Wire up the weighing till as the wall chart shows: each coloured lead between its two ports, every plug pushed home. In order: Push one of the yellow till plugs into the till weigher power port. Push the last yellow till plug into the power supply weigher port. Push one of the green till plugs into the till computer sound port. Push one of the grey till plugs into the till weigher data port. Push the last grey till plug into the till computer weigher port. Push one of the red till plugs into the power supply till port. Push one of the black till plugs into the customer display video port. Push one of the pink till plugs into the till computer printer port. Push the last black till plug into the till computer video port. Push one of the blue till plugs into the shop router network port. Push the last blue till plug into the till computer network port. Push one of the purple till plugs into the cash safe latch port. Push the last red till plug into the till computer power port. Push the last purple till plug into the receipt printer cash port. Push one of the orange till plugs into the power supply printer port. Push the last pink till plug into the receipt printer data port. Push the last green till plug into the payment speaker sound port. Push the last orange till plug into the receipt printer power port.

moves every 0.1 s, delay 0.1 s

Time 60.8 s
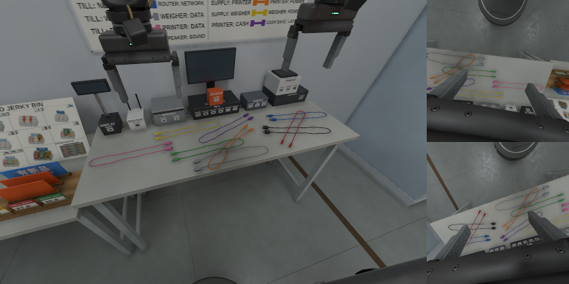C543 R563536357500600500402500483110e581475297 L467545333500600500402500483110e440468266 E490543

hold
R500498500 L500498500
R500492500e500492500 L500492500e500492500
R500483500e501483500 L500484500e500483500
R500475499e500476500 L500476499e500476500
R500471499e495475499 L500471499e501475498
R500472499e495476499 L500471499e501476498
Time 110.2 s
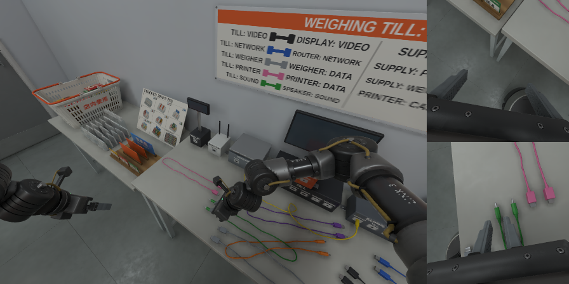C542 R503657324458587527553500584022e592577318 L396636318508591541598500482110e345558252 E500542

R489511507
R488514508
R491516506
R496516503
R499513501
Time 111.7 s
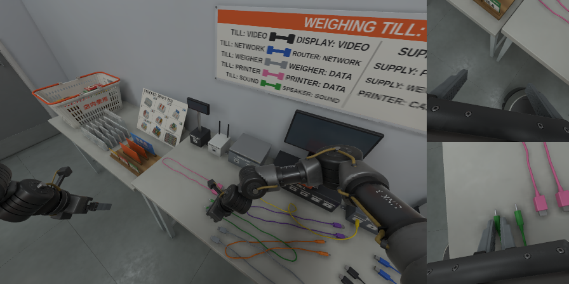C542 R498667327458587526553500585011e587584316 L396636318508591541598500482110e345558252 E500542

hold
hold
R500493500
R501484500
R503472500500504500500e499477508
R505465499500509500500
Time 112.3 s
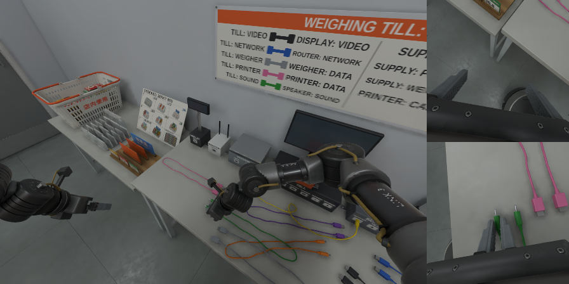C542 R498663327458587526553500585011e587582317 L396636318508591541598500482110e345558252 E500542

R512459494500514500500
R520457489500517500500
R532462487500519499500
R541470488500520499500
R549479490500521499500
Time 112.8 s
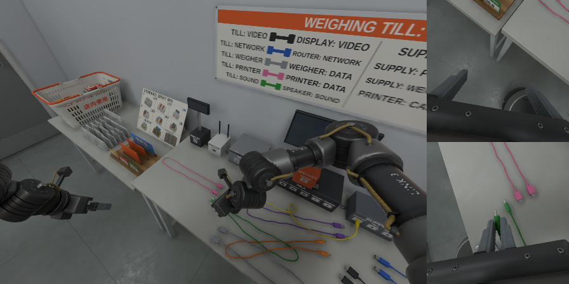C542 R507644323465586537573500568011e587568321 L396636318508591541598500482110e345558252 E500542

R552486494500521499500e505464503
R554493499499520499500e511463500
R555496504499520499500e519471498
R557500507499520499500e528483493
R557501509500521499500e533491489
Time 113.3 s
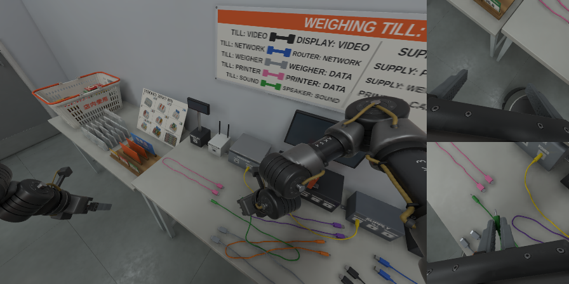C542 R533638321479587545592501540011e592552321 L396636318508591541598500482110e345558252 E500542

R558504509500520500500e538497486 Le500499500
R559505506500520500500
R560509501500519500500
R559509498500519499500
R558515492500519499500
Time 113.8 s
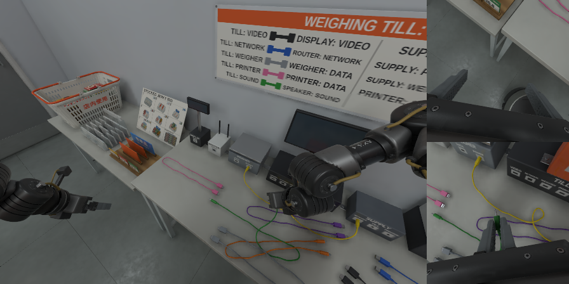C542 R558639324494587550599501511011e612550313 L396636318508591541598500482110e344557252 E500542

R556518488500519499500
R553522484500519500500
R550524483500519500500
R547526487500519500500
R541525495500519500500
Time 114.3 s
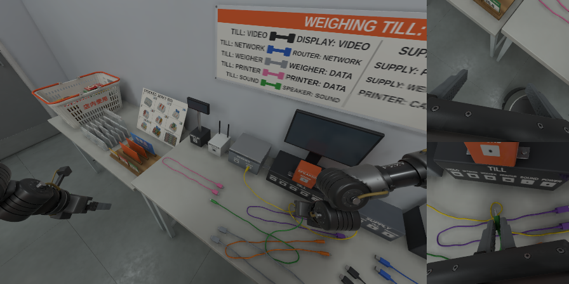C542 R587650317512587548597500475011e631558300 L396636318508591541598500482110e344557252 E500542

R531520503500519499500
R521515508500519499500
R513510510500517500500
R509507510500514500500
R506503506
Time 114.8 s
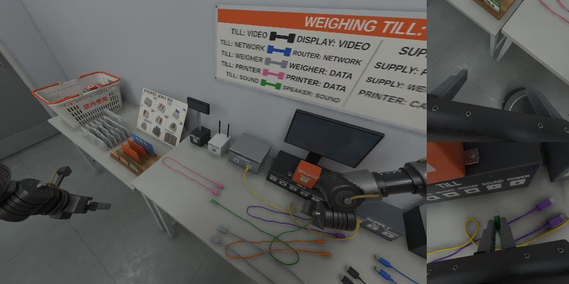C542 R600659319526587542585500447011e634563296 L396636317508591541598500482110e345557251 E500542

hold
hold
hold
hold
R503500506
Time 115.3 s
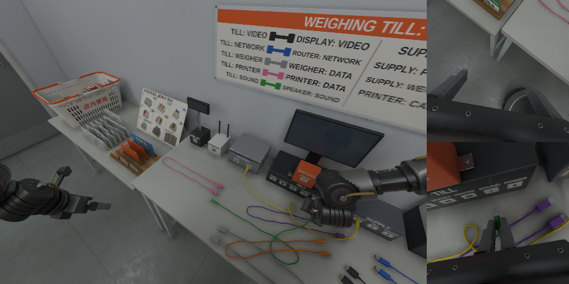C542 R601659321528587541582500443011e632563297 L396636318508591541598500482110e344557252 E500542

R507500511
R510500515
R510499515
R508499512
R506499509
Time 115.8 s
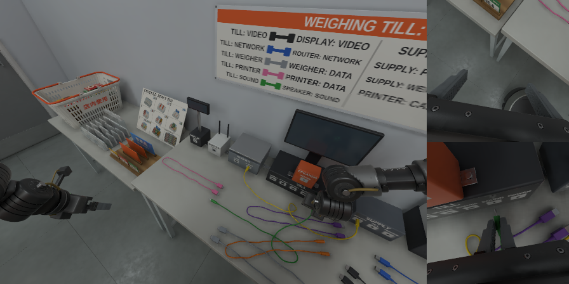C542 R604659326528587541582500443011e636562294 L396636318508591541598500482110e344557252 E500542

R504500506
R504500505
R503500504
R503500505
R503500507501500500500
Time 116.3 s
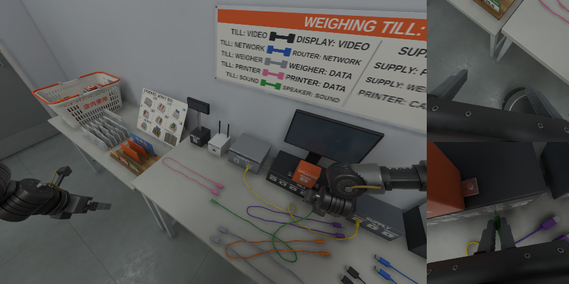C542 R607659329528587541582500443011e638562292 L396636318508591542598500482110e344557252 E500542

R504500508
R506500510
R507500511
R507500512
R507500512
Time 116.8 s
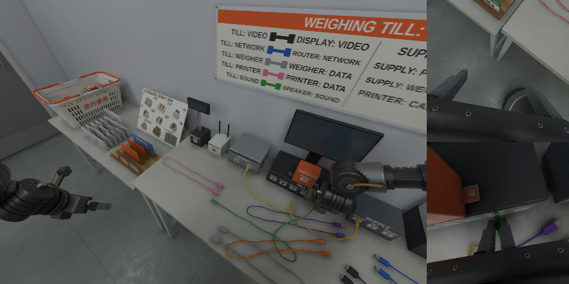C542 R609659332528587540582500443011e639561291 L397636318508591542598500482110e345557252 E500542

R506500510
hold
R504500507e497497503
R502500504e497497504
R500500502e496499504
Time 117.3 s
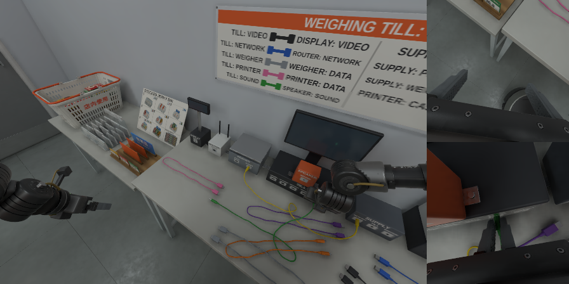C542 R609659332527588540583500444011e639561291 L397636318508591542598500482110e345557252 E500542

R499500500e498502502
hold
hold
hold
hold
R498500500
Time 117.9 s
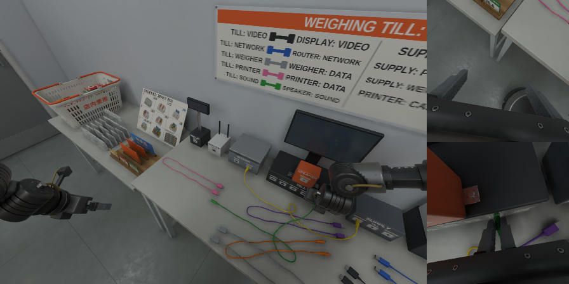C542 R608659331528587541582500443011e638561292 L396636318508591541598500482110e344557252 E500542

R498500499
hold
hold
R500500500500500500500
hold
hold
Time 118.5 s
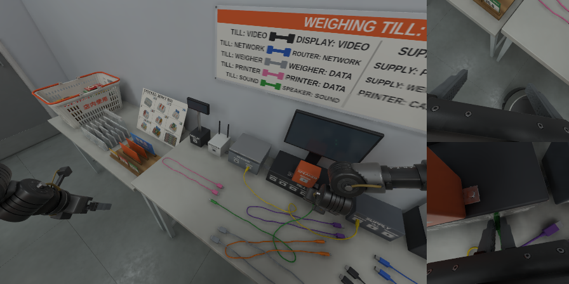C542 R608659331529586541582500443011e638561292 L396636318508591541598500482110e344557252 E500542

hold
R500500500500500500511
hold
hold
hold
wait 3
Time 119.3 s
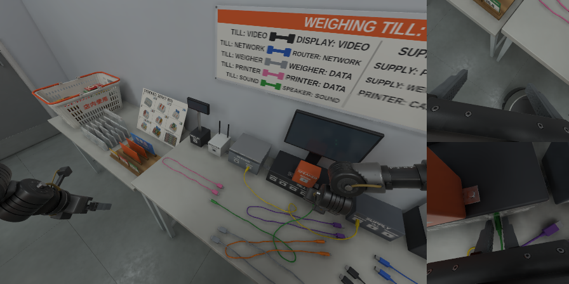C542 R608659331529586541582500443022e638561292 L396636318508591541598500482110e344557252 E500542

hold
R499498498
R496494495
R492488491500498500500
R488481486500495500500
R485476481500491500506
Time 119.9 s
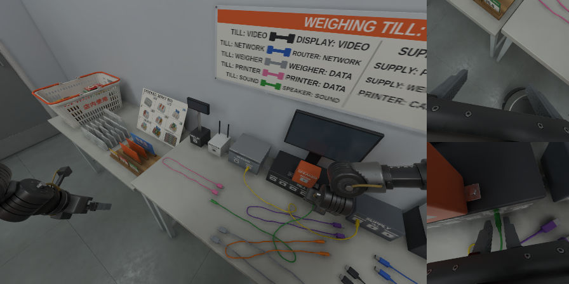C542 R607658330529586541582500443022e637560292 L396636318508591541598500482110e344557252 E500542

R481473474500487500500
R478474470499485500500
R477480469499485500500e492489510
R479486474500486500500e487488514
R483492479500487500500e486482515
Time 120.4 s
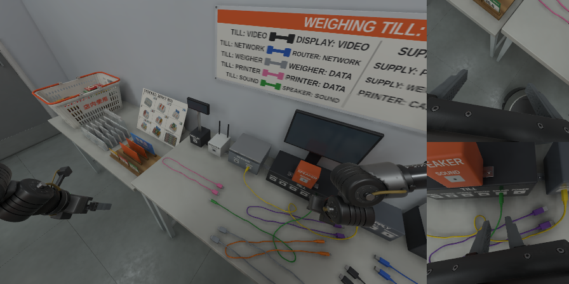C542 R598646319520587546591500460028e637554293 L396636318508591541598500482110e344557252 E500542

R489495486500491500500e486479514
R495497493e490486509
R499499498499499500500e497493503
Re501498500
hold
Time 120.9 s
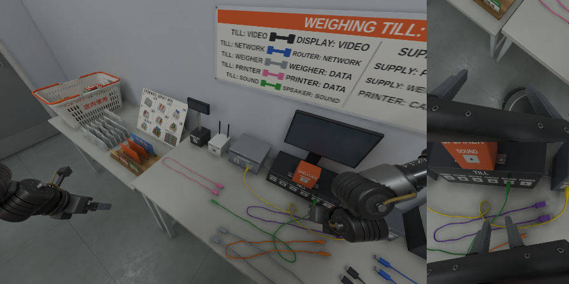C542 R592643311513587548597500474028e632548299 L396636318508591541598500482110e345557252 E500542

hold
B500500508
B500500525
R499499500 L499500499 B500500543
R497499500 B500500553
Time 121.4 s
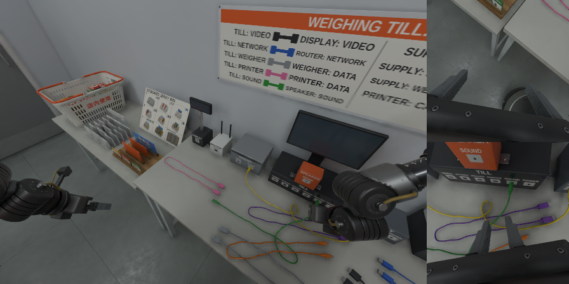C542 R592643311513587548597500474028e632547298 L396636318507591541598500482110e344557252 E500542

B500500552
L499500499 B500500540
R502500500 B500500521
L502499500
R503501500 L503499501
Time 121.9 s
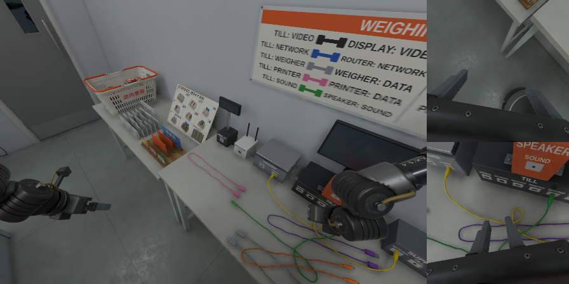C542 R592642311513587548597500474028e632547299 L396636317508591542598500482110e345557251 E500542

hold
hold
hold
hold
hold
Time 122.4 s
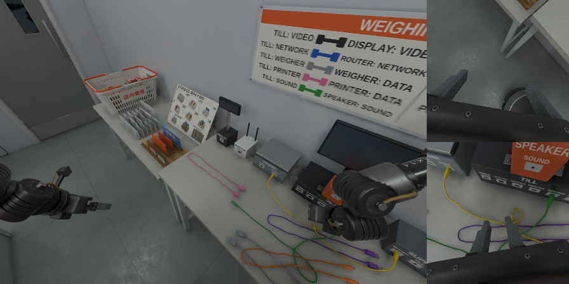C542 R592643311513587548597500474028e632547298 L396636317508591541598500482110e345557252 E500542

R497502509500495500500e516510484
R492502518500490500500e528519471
R485502523500485500500
R478502522500482500500
R469504515501480501500
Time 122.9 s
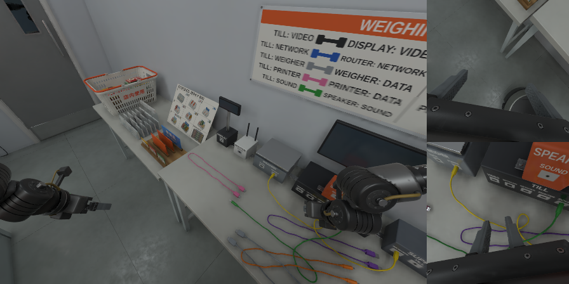C542 R590644316508587549599500485028e639552291 L396636318508591541598500482110e344557252 E500542

R462505507501480501500
R458504501500480501500
R456504498500480500500
R456504496500480500500
R456505493500480501500e483512515
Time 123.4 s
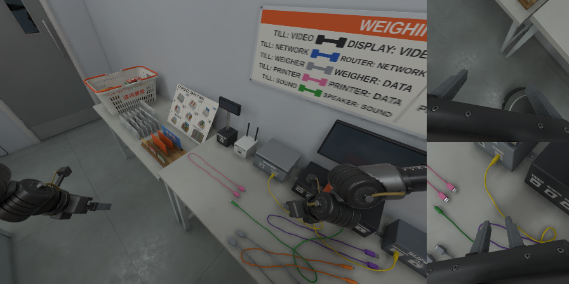C542 R574645320493587549599500515028e637559294 L396636317508591541598500482110e344557252 E500542

R457505491500480501500
R457506488500480501500
R457505486500480501500
R458506484500481501500
R460507481500481500500
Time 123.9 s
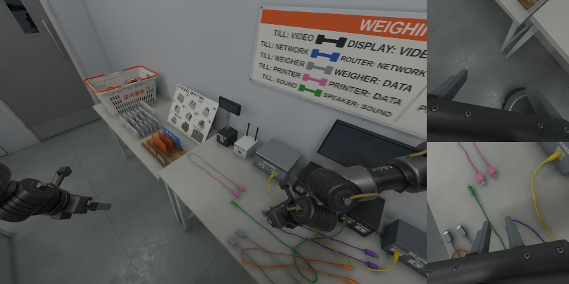C542 R550648316475587543587500550028e627566302 L396636318508591541598500482110e344557252 E500542

R462508478500480500500
R469511476500480500500e488521503
R477513477500481501500e499524493
R489514477500484501500e510524485
R498512479500487501500
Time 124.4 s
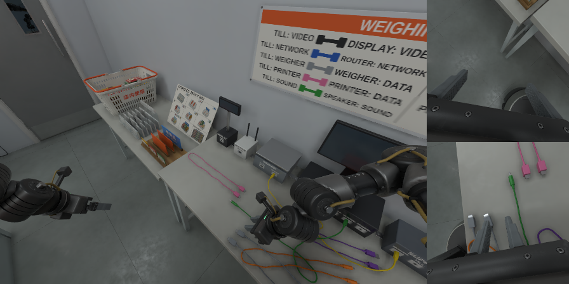C542 R534653305463587533565500576028e619575305 L396636317508591541598500482110e345557252 E500542

R502507486
R501503494500497500500
hold
R500500501
hold
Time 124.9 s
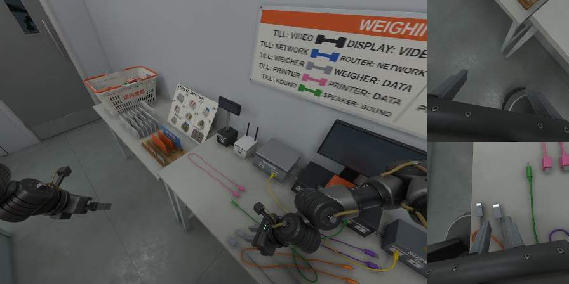C542 R533657300459587528556500583028e622581301 L396636318508591542598500482110e344557252 E500542

R499501502
R495504503
R491509506500499500500
R489513508500498500500
R490516507
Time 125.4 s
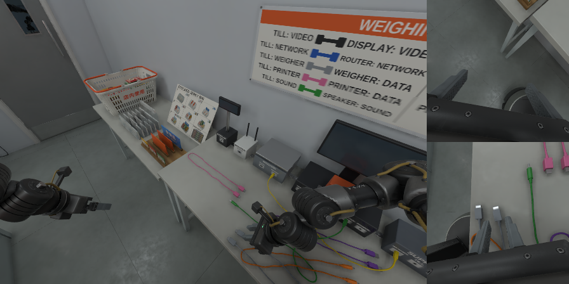C542 R532658301459587528556500583028e621582301 L396636318508591541598500482110e344557252 E500542

R494516504
R498514501500499501500
R500511501
R500507500
hold
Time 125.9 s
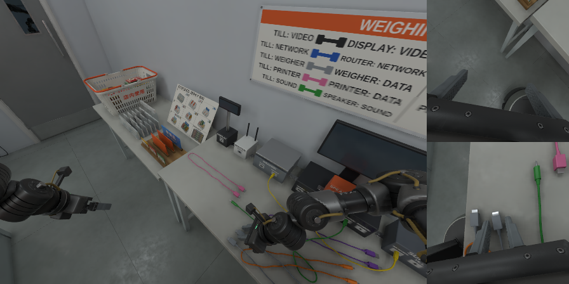C542 R529665303458587526554500584028e620588299 L396636318508591541598500482110e344557252 E500542

hold
hold
R501500500500500500472
hold
hold
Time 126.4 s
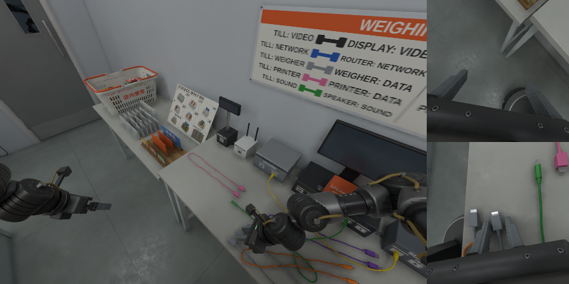C542 R529666303458587527554500584027e621589298 L396636318508591541598500482110e345557252 E500542

hold
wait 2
R500495500
R500490500500501500500
R500483501500505500500
R501479504500511500500
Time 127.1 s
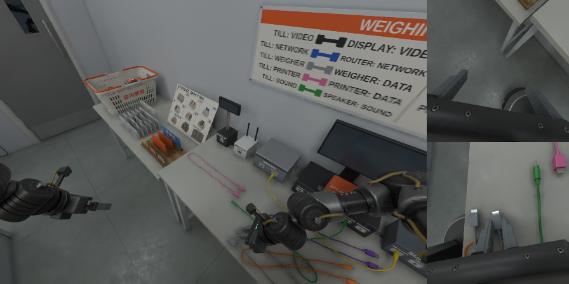C542 R529664303458587527554500584016e621588299 L396636317508591541598500482110e344557252 E500542

R502477512500516500500
R504478521500519499500e472467531
R506484529500521499500e469465530
R507490533500522499500
R507495534500522499500
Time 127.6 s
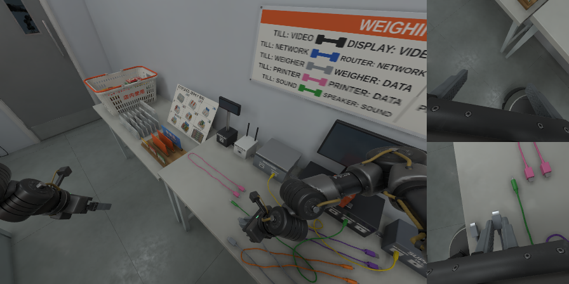C542 R530654310466586537574501567016e612576310 L396636318508591541598500482110e344557252 E500542

R507496535500522499500
R508498535500522500500
R508499535500522500500
R508499534500521500500
R507499534500521499500
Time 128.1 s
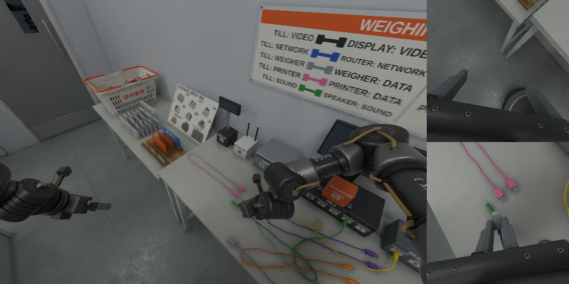C542 R534653327482587546593501536016e601567317 L396636318508591541598500482110e345557252 E500542

R508500534500522499500e479490510
R508501533500522500500e479492507
R509501533501521500500
R509501533501521500500
R510501532500521500500
